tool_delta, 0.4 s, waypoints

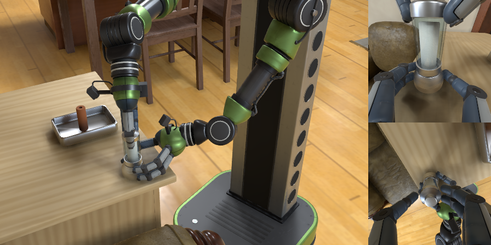R -129 633 872, 0 100 -1, -11 1 99, 44, tips 0 -31 145, 12 29 146, -12 29 147. L -129 730 876, -79 23 -56, -57 7 82, 47, tips 0 32 145, 12 -30 146, -12 -35 145. Base. Camera 751, 0 57 82, 100 1 0

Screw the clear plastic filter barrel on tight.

R499501501499500453503t500499500i500501500m500501500 L500500500500500500485t500467488i500527491m500529492 B500500500
